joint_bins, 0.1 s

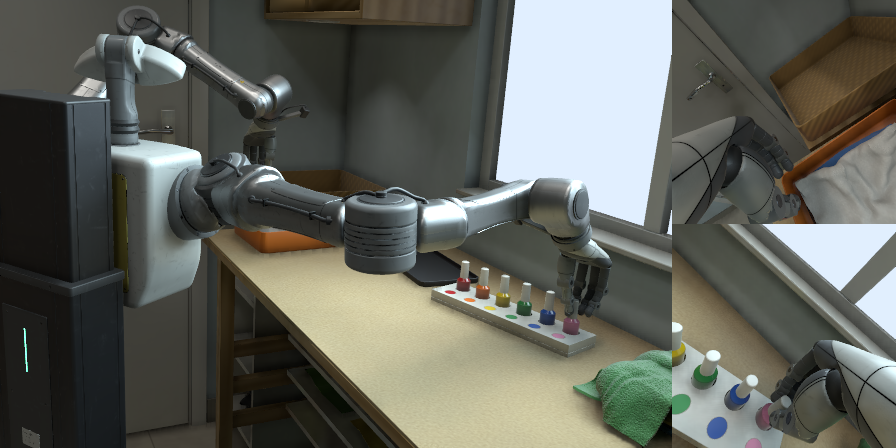R joints 120 136 -122 100 86 -56 10, 359 -799 73, 0 0 -100, 92 -39 0, 8, tips 16 37 135, 26 61 136, 7 60 135, -11 53 132. L joints 130 39 -105 112 107 -86 144, 571 37 167, -5 -9 -99, -54 -84 11, 28, tips 15 -28 134, 25 -72 135, 6 -73 136, -11 -73 131. Torso joints 527. Base. Camera -917 -1008 517, 85 47 -25, 50 -87 5

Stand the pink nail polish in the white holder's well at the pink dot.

128 128 128 128 128 128 128 15 128 121 130 129 134 130 128 130 129 128 128 128 128 128 128 128 128 128 128 69 128 128 128 128 128 128 128 128 128 128 128 128 128 128 128 128
